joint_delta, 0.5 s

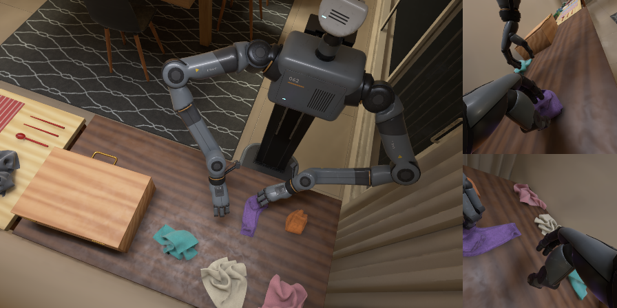R joints 65 72 -111 113 3 -24 89, 507 -168 900, 2 1 -100, 87 50 2, 52, tips 17 13 124, 27 81 125, 6 81 125, -16 81 121. L joints 35 53 -91 112 -13 -27 68, 393 1 849, 10 -14 -98, -59 79 -18, 37, tips 17 -20 124, 26 -73 125, 6 -75 124, -15 -75 121. Torso joints 773. Base. Camera 861 -95 2074, -45 -9 -89, -34 94 8

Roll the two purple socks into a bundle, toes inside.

R500500500500500500500499t500500500i500500500m500500500r500500500 L453465529437457536505501t500500500i500500500m500500501r500501500 B500500500
